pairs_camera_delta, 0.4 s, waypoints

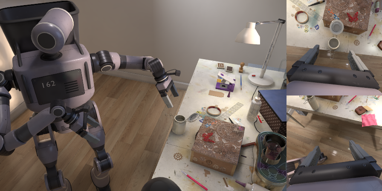R -216 167 1133, 64 55 53, 16 58 -80, 94. L 155 23 1308, 46 82 36, -39 54 -75, 94. Camera 995, 0 -81 -59

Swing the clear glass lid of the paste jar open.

R: position x=+0 y=+0 z=+0 | L: position x=-6 y=-9 z=-4 rotation rx=-1.5 ry=+2.0 rz=-2.5
